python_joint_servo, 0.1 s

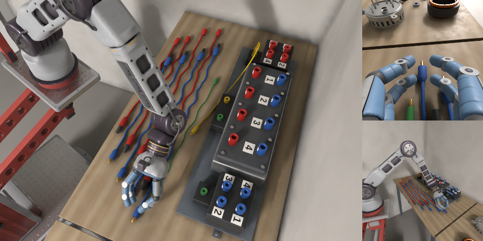R joints 86 44 108 -83 56 -122, 134 -590 48, -81 -23 -54, -25 97 -2, 21, tips 18 -18 146, 18 19 147, -18 20 146, -18 -18 147. Torso joints 361. Base. Camera 30 -827 852, 41 34 -85, 64 -77 1
arm.servo_j([1.499, 0.770, 1.886, -1.446, 0.980, -2.125])
arm.gripper.move(0.021)
arm.move_thumb(0.018, -0.018, 0.146)
arm.move_index(0.018, 0.019, 0.147)
arm.move_middle(-0.018, 0.020, 0.146)
arm.move_ring(-0.018, -0.018, 0.147)
torso.move(0.361)
base.move(0.000, 0.000, 0.000)

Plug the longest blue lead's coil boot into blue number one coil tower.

arm.servo_j([1.500, 0.797, 1.882, -1.462, 0.978, -2.097])
arm.gripper.move(0.005)
arm.move_thumb(0.018, -0.009, 0.143)
arm.move_index(0.018, 0.004, 0.141)
arm.move_middle(-0.018, 0.005, 0.141)
arm.move_ring(-0.018, -0.003, 0.141)
